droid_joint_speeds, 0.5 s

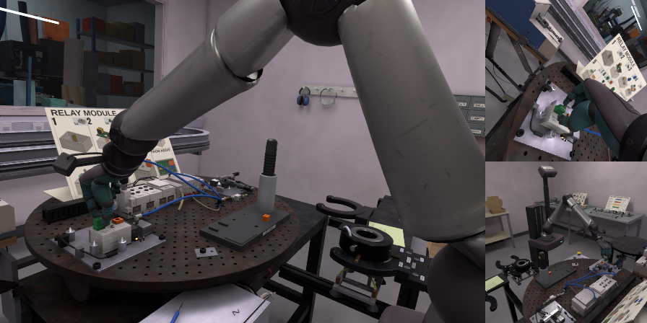R joints -20 37 -32 88 9 17 5, 680 -69 979, 8 -16 -98, 96 -24 12, 11, tips 15 28 124, 15 66 125, 6 42 72, -10 40 66, -22 39 59. Torso joints 646. Base. Camera 224 356 1237, 34 -92 -21, -93 -36 9

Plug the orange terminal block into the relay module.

[0.03, -0.15, -0.01, 0.01, -0.03, 0.11, -0.06, 0.89, 0.000, 0.000, 0.000, 0.000, 0.000, 0.000, 0.000, 0.001, 0.003, 0.000, 0.000, 0.000, 0.000, 0.000, 0.000, 0.000, 0.000, 0.000, 0.000]
